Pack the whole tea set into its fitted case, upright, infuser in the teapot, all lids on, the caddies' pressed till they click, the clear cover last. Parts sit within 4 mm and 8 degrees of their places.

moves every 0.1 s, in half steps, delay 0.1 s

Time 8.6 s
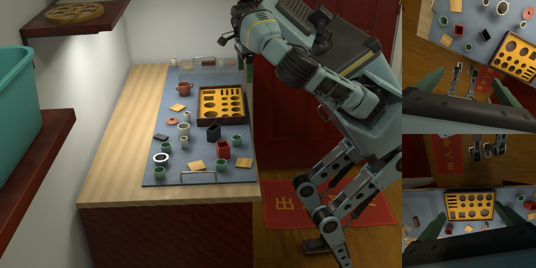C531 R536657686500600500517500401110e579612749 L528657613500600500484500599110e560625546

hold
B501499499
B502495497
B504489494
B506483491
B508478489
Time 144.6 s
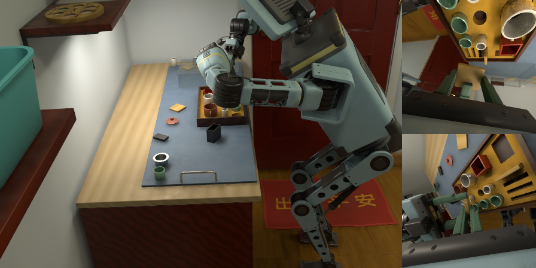C531 R515690698469571437530570564008e576660795 L516691697531570564410500543055e511657585

hold
hold
hold
hold
R501502502503494498500 L494490490
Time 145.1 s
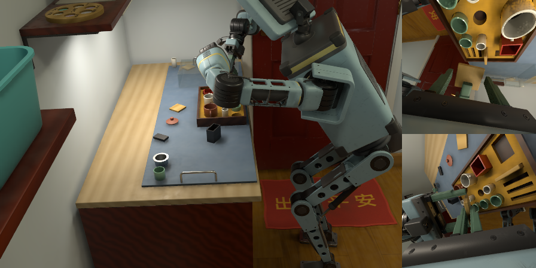C531 R515690698469571437530570564008e576660795 L516691697531570564410500543073e511657585

R502502503505484497500 L488478475
R503506505510474497500 L478466453498506501500
R504510507514464497500e477498488 L472462433495512503500
R506514510519452496500e465496478 L462470411491522505500
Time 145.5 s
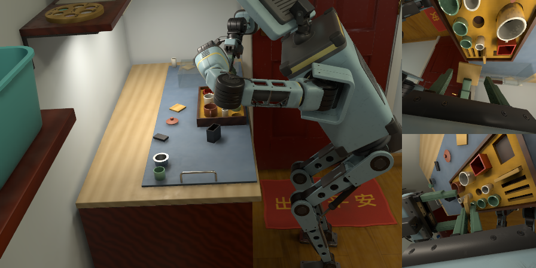C531 R516690698475573437526568569008e574660794 L514688693531570564410500544073e512657581

R506516515523442496500e457494472 L454482393488534507500
R504516516524438498500 L448498383485542511500
R503516517523438501500 L445506382485546513500
R504516519524438505500 L445512382486548515500
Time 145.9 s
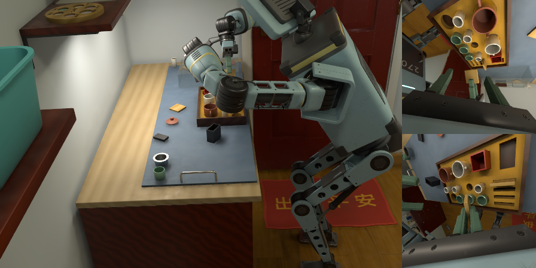C531 R517694701503584446494555584008e565659788 L504683670540577549423499564073e514656573

R503516521524438510500 L445514382486550515500e504496491
R500516521523438512500 L444516380487550517500e506488490
R497516520523438512500 L442514381487548519500
R496518521520438514500 L440514382490548519500e513482481
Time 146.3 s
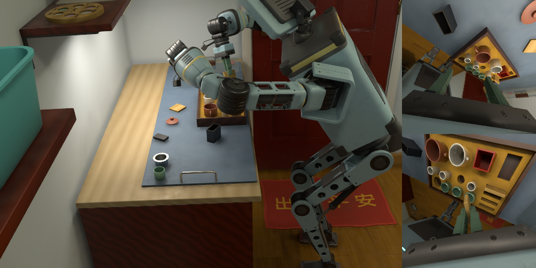C531 R517697706519592466453539579008e557658781 L492685644544586526450499587073e515656571

R495518519517438518500 L440514382491548521500e518462479
R495520519515438519500 L440514385494548522500e521458477
R494520517515438522500 L439512383497550523500e518476474
R491524517510440522500 L437514384497550523500e516496471
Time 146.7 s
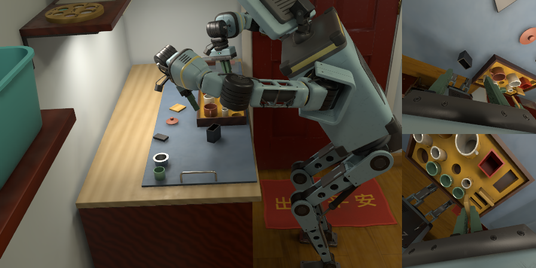C531 R516701710518598488418521552008e553657776 L479688619537593507483499599073e518650566

R490526515507442521500 L435514385498548522500e512502473
R492526514504452519500 L436512387501548522500e515502469
R494528510503462514500 L436512387504548523500
R496522505501476511500 L437512388506548522500
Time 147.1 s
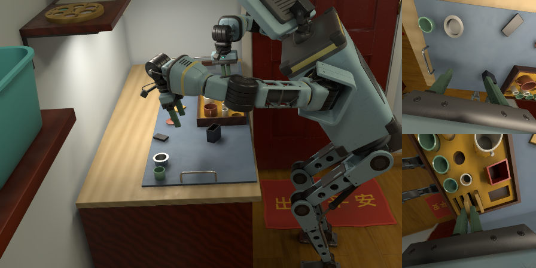C531 R514707713505600499401505515008e554659778 L466691595522597497520499598073e521650560

R498518501500488504500 L436514391506548522500
L441512400506544519500
R500504500500500500500 L450510416507538517500
L462508437505528513500
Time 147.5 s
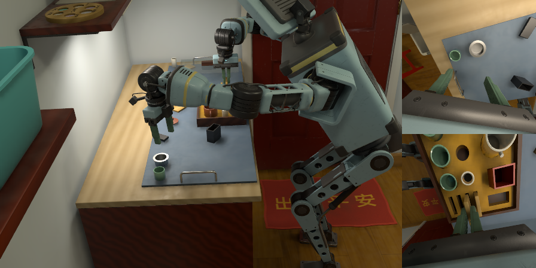C531 R514710714500600500400500503008e554661779 L453693572507600497552499586073e523653555

L473506456502520508500
L485502477502510503500
Le502492503
hold
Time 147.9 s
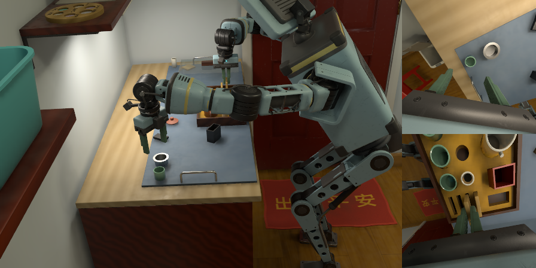C531 R514710714500600500400500503008e554661779 L447694561501600500564500576073e522654555

hold
hold
hold
R501502502
R503504501498500501500
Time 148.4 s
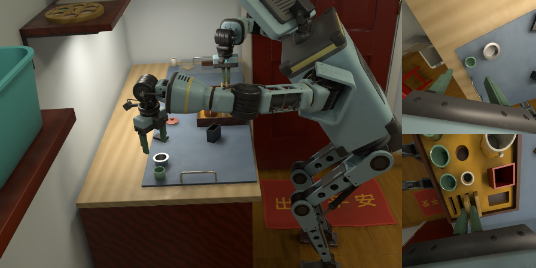C531 R514710714500600500400500503008e554661779 L447694562500600500564500576073e523653555

R503508501
R500510500498500501500e506496506
R500510500e502496503
R500510500
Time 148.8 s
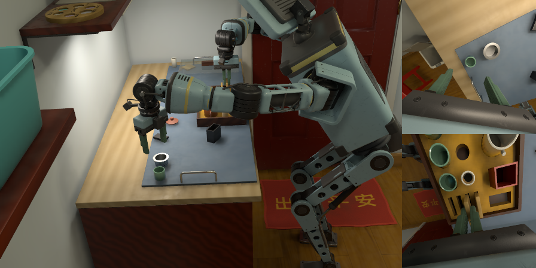C531 R514712714500600499400500503008e555662779 L447694562500600500564500577073e523653555

R500512500
R500510500
R500512500
R500512500
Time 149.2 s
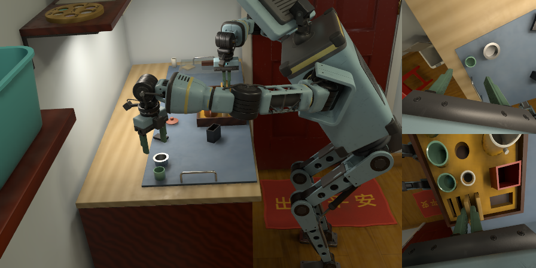C531 R514715714500600499400500503008e555662780 L447694562500600500564500577073e523653555

R500512500
R500512500
R500510500
hold
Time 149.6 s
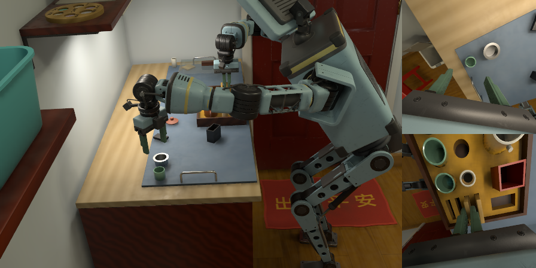C531 R514717714500600499400500503008e555664780 L447694562500600500564500577073e523654555

hold
R500500500
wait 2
L500500500
R500500500500500500510
R500500500500500500505
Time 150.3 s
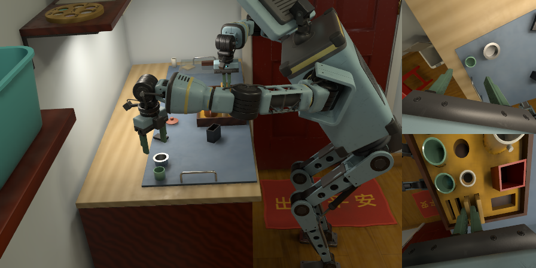C531 R514717714500600499400500503008e555664780 L447694562500600500564500577073e523654555

hold
hold
hold
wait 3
R500484500 L500514500500502500489
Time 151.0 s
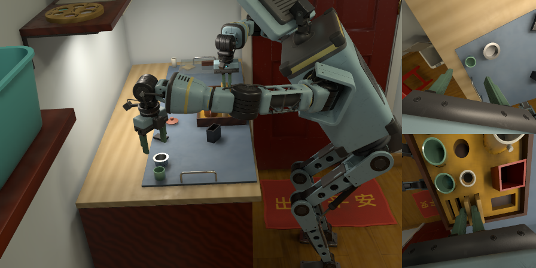C531 R514717714500600499400500503013e555664780 L447694562500600500564500577073e523654555

R499466503 L500530500500506500500
R497440511 L500552500500508500500
R491424526 L500566500498510501500
R484424553 L500568500498510501500
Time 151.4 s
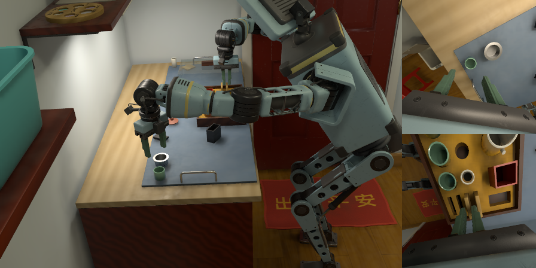C531 R514710715499600499400499503013e556661780 L447700562500600500567500574062e523656553

R477436577 L498560501501508502500
R471458595e536486528 L498544501
R466478602502500499500 L500526500
R464486607
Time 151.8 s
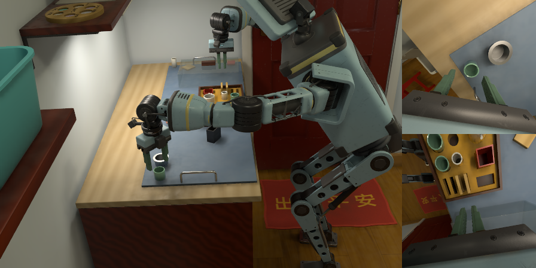C531 R509696730500600499400500503013e562657785 L447713562500600500571501570062e524662551

R464488607 L500502500
R466488606
R465490605
R466492599
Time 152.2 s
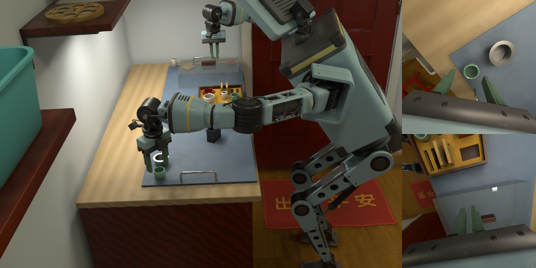C531 R502694753500600500400500503013e567658789 L447714562499600500571501570062e524663550

R469498591503502501500e503496501
R477508568e500498500
R485516543e500500500
R491514521e500502500 Le498494501
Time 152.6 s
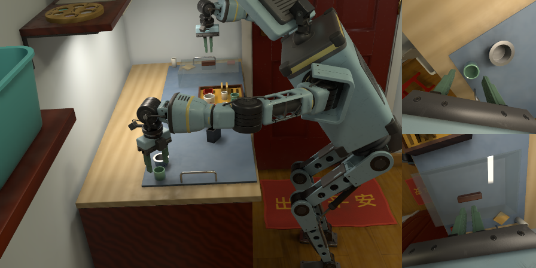C531 R495693772500600500400500504013e568658789 L447714562499600500571501570062e524663550

Re500500500
hold
hold
hold
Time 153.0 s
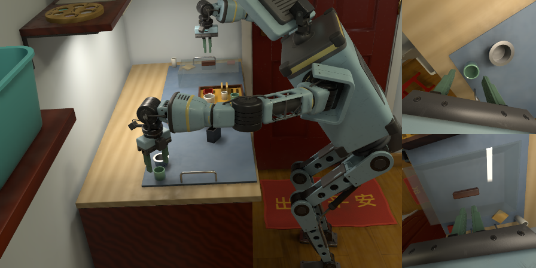C531 R494695775500600501400500504013e568658789 L447714562499600500571501570062e524662551

hold
L503510505499500498500
L503522510
L502530508
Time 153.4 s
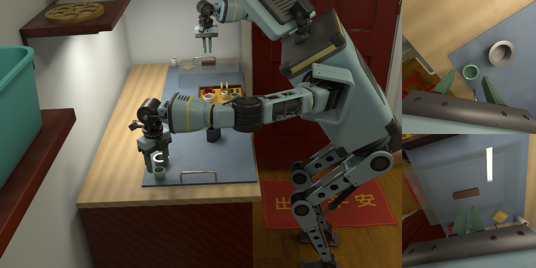C531 R494695775500600501400500504013e568658789 L447716562500600499571500570062e524662551

L500530504
L501524502
L500514500
hold
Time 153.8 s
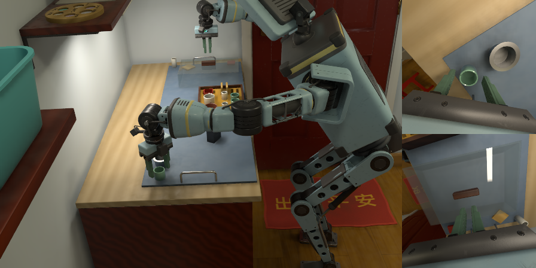C531 R494695775500600501400500504013e568658789 L447721563500600499571500570062e524665550

L500502500
hold
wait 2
L500500500500500500460
L500500500500500500460
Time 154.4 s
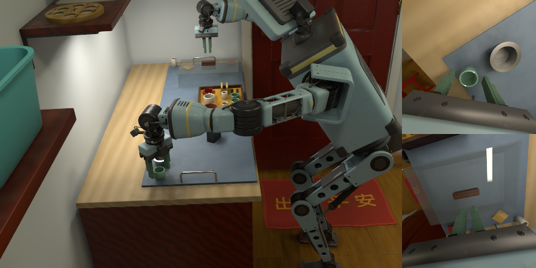C531 R494695775500600501400500504013e568658789 L447722563500600499571500570060e524665550

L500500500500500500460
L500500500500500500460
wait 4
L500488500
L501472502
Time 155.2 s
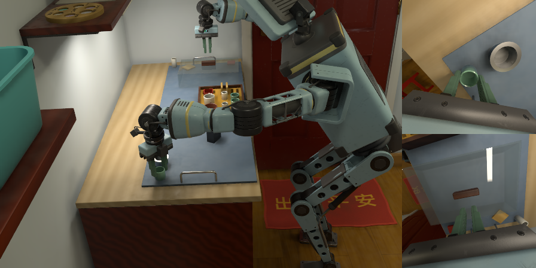C531 R494695775500600501400500504013e568658789 L447722563500600499571500570039e524665550

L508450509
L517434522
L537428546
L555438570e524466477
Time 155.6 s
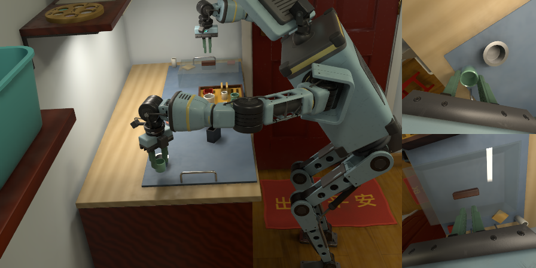C531 R494695775500600501400500504013e568658789 L449712566500600499571501570040e525662549

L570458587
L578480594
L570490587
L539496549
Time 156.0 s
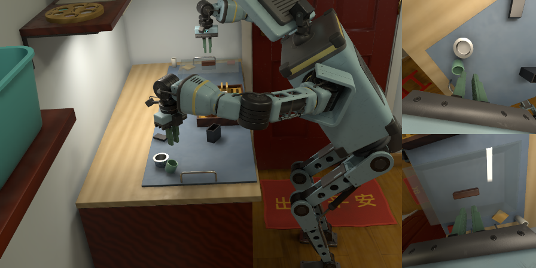C531 R494695775500600501400500504013e568658789 L463702583499600499571501570008e530657544

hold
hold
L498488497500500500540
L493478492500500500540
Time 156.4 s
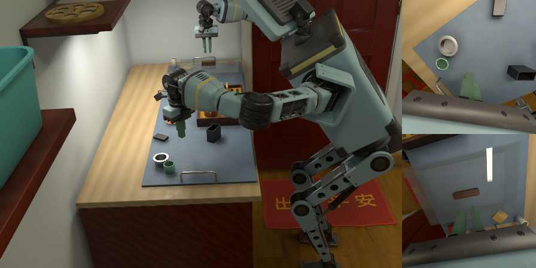C531 R494695775500600501400500504013e568658789 L468702589500600499571501570000e530656544

L482490476500500500540
L470514459502502499540
L464538449502500499535
L465550451502500499500
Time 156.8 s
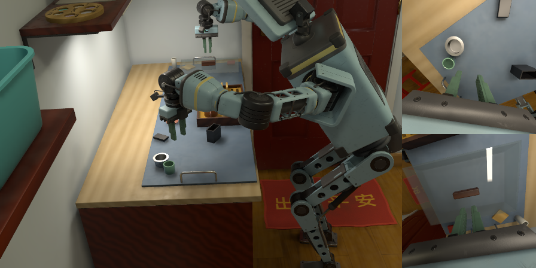C531 R494695775500600501400500504013e568658789 L464700584500600500571500570042e530657544

L470552459
L479546471
L487534482
L493520492
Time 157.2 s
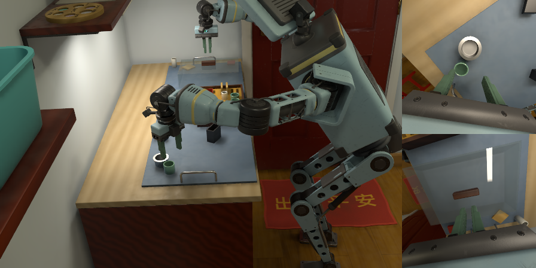C531 R494695775500600501400500504013e568658789 L458711575501600501571499570063e529662544

L497508499
hold
hold
hold
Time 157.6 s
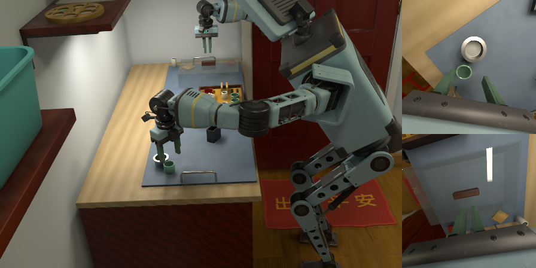C531 R494695775500600501400500504013e568658789 L457713574500600500571499570063e528663544

hold
L496506493e501492502
L490514487e499496503
L490526487
L493538492
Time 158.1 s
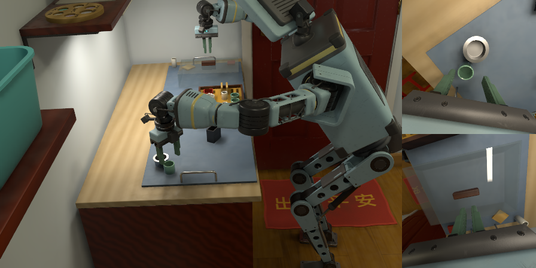C531 R494695775500600501400500504013e568658789 L456715573500600500571500570063e528662545

L497534495
L499518498
L500506500
hold
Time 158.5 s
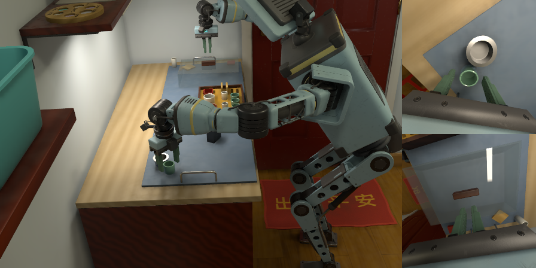C531 R494695775500600501400500504013e568658789 L455721572501600500571499570063e528665545

hold
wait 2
L500500500500500500460
L500500500500500500460
L500500500500500500460
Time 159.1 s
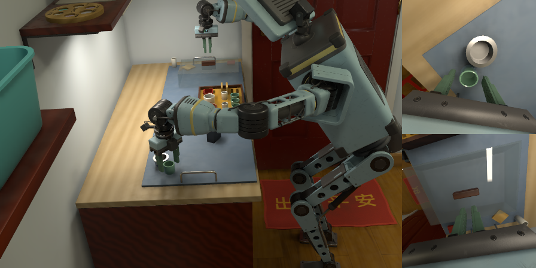C531 R494695775500600501400500504013e568658789 L455721572500600500571499570055e528665545

L500500500500500500460
hold
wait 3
L501486502
L502470503
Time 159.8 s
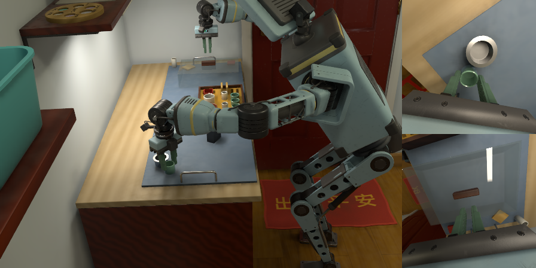C531 R494695775500600501400500504013e568658789 L455721572500600500571499570039e528665545

L508448509
L517432522
L536430548
L557438573e512470493
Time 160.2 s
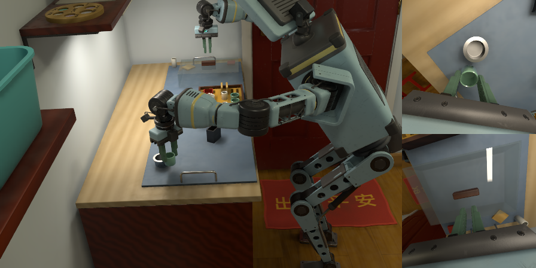C531 R494695775500600501400500504013e568658789 L456713573500600500571500570039e529661544

L571458589e512474493
L577478596501500497500e504482500
L579488600
L578490601
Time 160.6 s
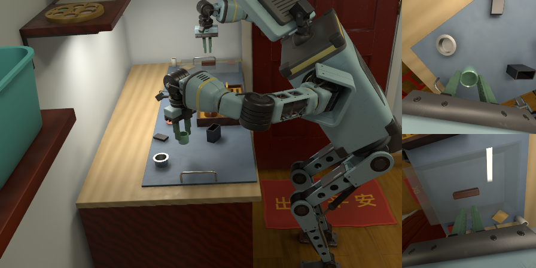C531 R494695775500600501400500504013e568658789 L471702592500600500571500570039e531656543

L578490601
L579488603e483478530
L580488602e480470539
L579490600
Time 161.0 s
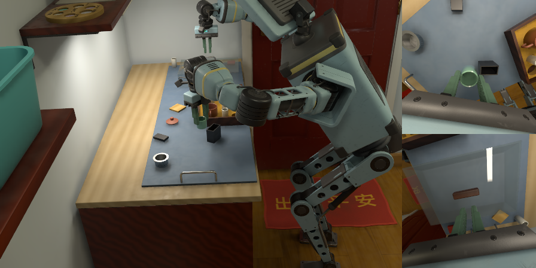C531 R494695775500600501400500504013e568658789 L488699613500600500571500570039e528653548

L578488601
L579490603
L578490601e473468575
L576498597e476468580
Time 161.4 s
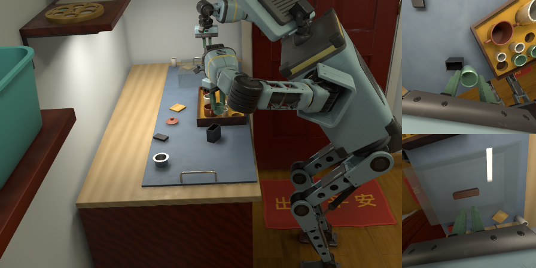C531 R494695775500600501400500504013e568658789 L505697635500600500571500570039e522648559

L569522590e475484578
L559550577e475502574
L537566550
L518566524
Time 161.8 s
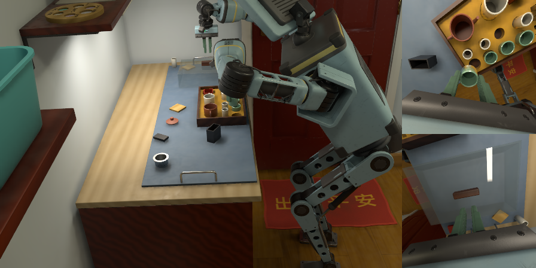C531 R494695775500600501400500504013e568658789 L520701654501600500571499570039e517644576

L507550508
L503530501
L499512498
hold
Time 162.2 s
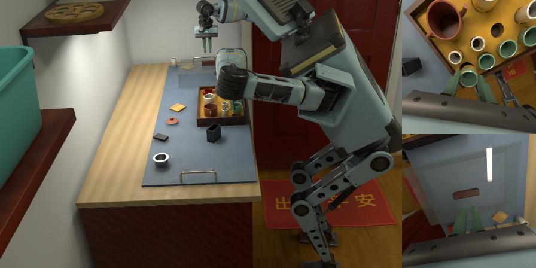C531 R494695775500600501400500504013e568658789 L522712658501600501572499570039e514649580

hold
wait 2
L500502500499500503500
L496506497
L495508496
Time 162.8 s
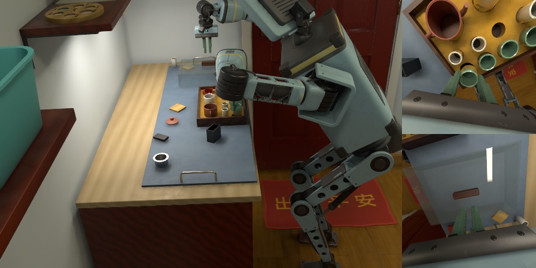C531 R494695775500600501400500504013e568658789 L522713657500600501571499570039e514649580

L496510497
L499512498
L500512500
L500512500
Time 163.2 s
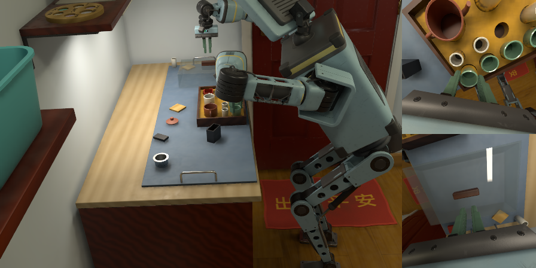C531 R494695775500600501400500504013e568658789 L522715657500600501572500570039e514650580

L500512500
L500512500
L500510500
L500510500
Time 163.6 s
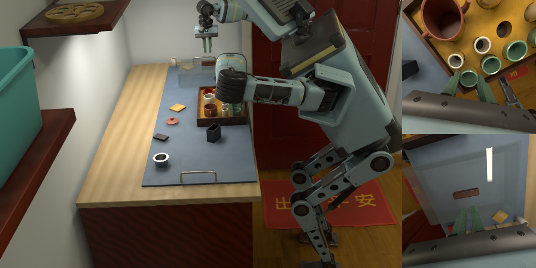C531 R494695775500600501400500504013e568658789 L521717657500600501572500570039e513651580

L500510500
L500510500
hold
hold
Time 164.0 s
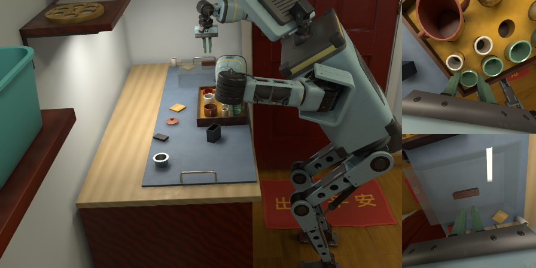C531 R494695775500600501400500504013e568658789 L521719657500600501572500570039e513653580

L500500500
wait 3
L500500500500500500510
L500500500500500500505
hold
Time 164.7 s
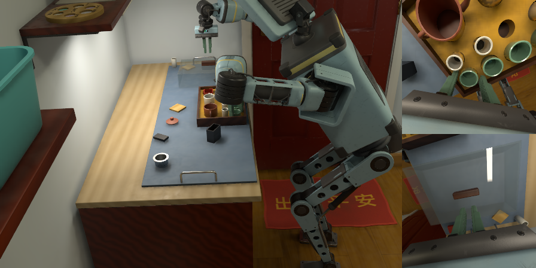C531 R494695775500600501400500504013e568658789 L521719657500600501572500570049e513653580

hold
hold
hold
L500486500
L500470500
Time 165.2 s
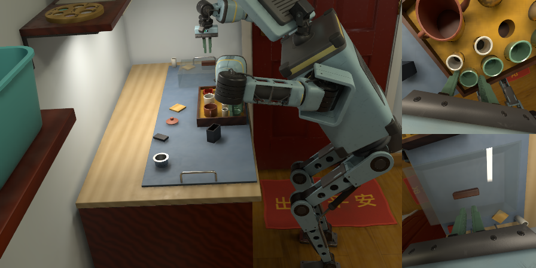C531 R494695775500600501400500504013e568658789 L522719657500600501572500570044e513653580

L500448500
L500428500
L500416500
L500418500e517456497
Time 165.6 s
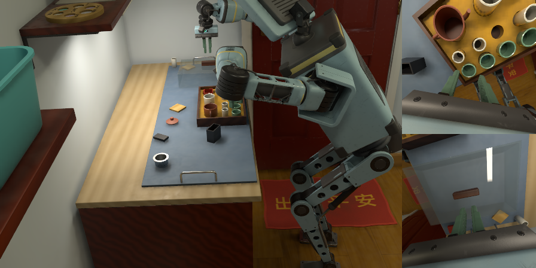C531 R494695775500600501400500504013e568658789 L521706657500600501571500570044e515648579

L500434500
L501456502
L500478500
hold
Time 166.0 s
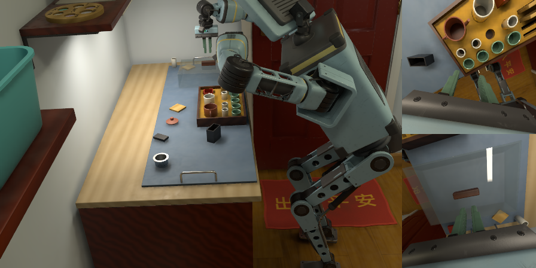C531 R494695775500600501400500504013e568658789 L522694657500600501571500570044e517641579

hold
hold
B501498501
B505493505
L499500503 B511486510
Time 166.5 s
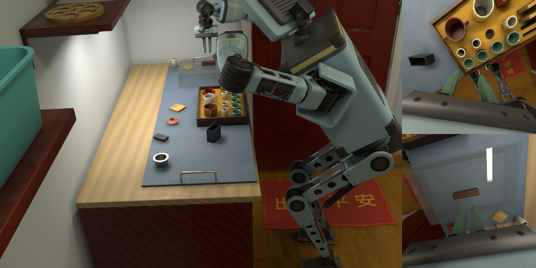C531 R494695775500600501400500504013e567658789 L521694657500600501571500570044e518640579

B517479516
B522473520
B524469522
B525467523
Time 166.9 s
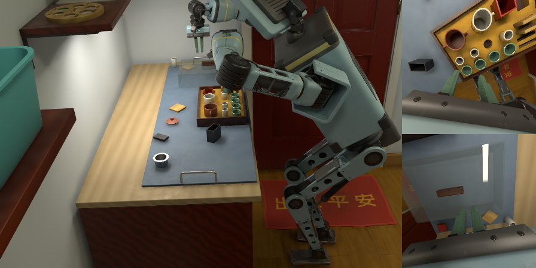C531 R482695779500600501400500499013e557658796 L515694663500600501568500574044e516640584

B525468523
B524471521
B520475518
B515481514
